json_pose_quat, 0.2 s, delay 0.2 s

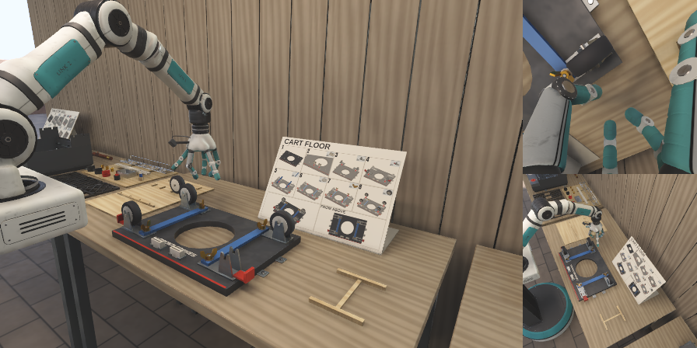R 677 114 131, -1 -1 -100, 100 0 -1, 43, tips 0 -30 146, 112 -36 130, 17 24 147, -17 24 147, -113 -37 129. Base. Camera -114 -743 464, 77 57 -28, 60 -80 1
{"arm": {"position": [0.677, 0.114, 0.131], "rotation": [0.002, -0.707, -0.707, 0.006], "gripper": 0.043, "thumb": [0.000, -0.030, 0.146], "index": [0.112, -0.036, 0.130], "middle": [0.017, 0.024, 0.147], "ring": [-0.017, 0.024, 0.147], "little": [-0.113, -0.037, 0.129]}, "base": [0.000, 0.000, 0.000]}

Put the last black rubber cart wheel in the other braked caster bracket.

{"arm": {"position": [0.696, 0.233, 0.130], "rotation": [-0.001, -0.708, -0.707, 0.002], "gripper": 0.044, "thumb": [0.000, -0.029, 0.146], "index": [0.114, -0.037, 0.128], "middle": [0.018, 0.024, 0.147], "ring": [-0.018, 0.024, 0.146]}}
